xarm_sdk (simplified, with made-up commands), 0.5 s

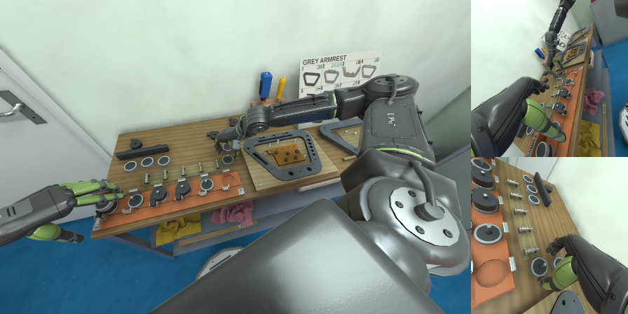R 451 -212 60, -2 1 -100, 86 50 -2, 57, tips 15 11 124, 24 83 126, 6 83 125, -10 40 66, -22 39 59. L 335 170 196, 10 -29 -95, -33 89 -31, 96, tips 15 12 123, 21 -106 124, 4 -106 125, -13 -107 122, -28 -104 102. Base. Head -30 52. Camera 86 -37 552, 53 -31 -79, -50 -87 0
right.set_servo_cartesian([451.1, -211.9, 59.7, -179.1, -1.0, 120.2])
right.set_gripper_position(507)
right.move_thumb(15.0, 10.6, 124.5)
right.move_index(23.6, 82.8, 125.5)
right.move_middle(6.4, 83.1, 125.3)
right.move_ring(-9.9, 40.1, 66.1)
right.move_little(-21.6, 39.3, 59.4)
left.set_servo_cartesian([334.9, 170.4, 196.4, -162.1, -0.6, -159.9])
left.set_gripper_position(850)
left.move_thumb(15.0, 12.0, 123.1)
left.move_index(21.1, -105.6, 124.2)
left.move_middle(4.0, -106.2, 125.3)
left.move_ring(-12.6, -106.9, 121.5)
left.move_little(-28.2, -104.4, 102.2)
base.move(0.0, 0.0, 0.0)
head.move(-30.0, 52.1)

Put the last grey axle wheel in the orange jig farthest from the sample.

right.set_servo_cartesian([453.0, -211.3, 19.1, -179.2, -0.6, 120.2])
right.set_gripper_position(511)
right.move_thumb(15.1, 10.4, 124.4)
right.move_index(23.7, 83.2, 125.5)
right.move_middle(6.4, 83.3, 125.3)
right.move_ring(-9.9, 40.1, 65.6)
right.move_little(-21.3, 39.5, 59.5)
left.set_servo_cartesian([335.2, 170.2, 196.3, -162.1, -0.6, -159.9])
